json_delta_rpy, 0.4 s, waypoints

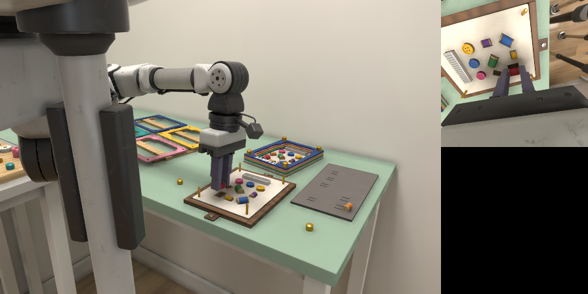R 448 -215 41, -10 4 -99, -93 35 11, 23. Base. Camera -205 -377 371, 91 23 -35, 25 -97 1

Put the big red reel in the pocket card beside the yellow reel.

{"arm": {"position": {"x": 0.4, "y": -1.5, "z": -12.3}, "grip": 0.13}, "base": {"forward": -0.1, "left": 0.1, "turn_left": 0.0}}
